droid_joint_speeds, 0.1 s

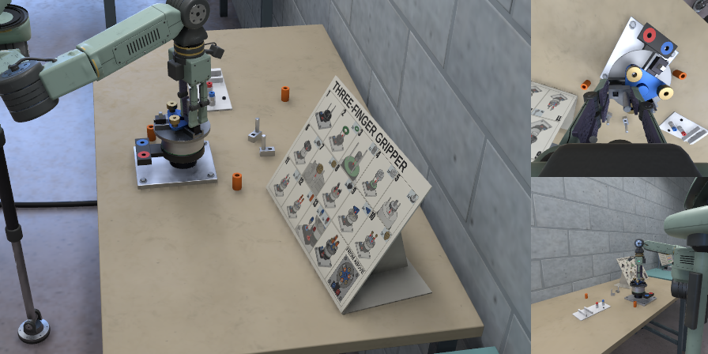R joints 68 105 -72 107 -70 102 -1, 663 -90 163, 1 0 -100, -71 71 -1, 34. Torso joints 619. Base. Camera 923 -1683 1139, -5 81 -58, 100 8 3

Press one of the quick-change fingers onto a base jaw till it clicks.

[0.00, -0.03, -0.03, 0.03, -0.03, -0.03, 0.01, 0.78, -0.001, 0.000, 0.000, 0.00]
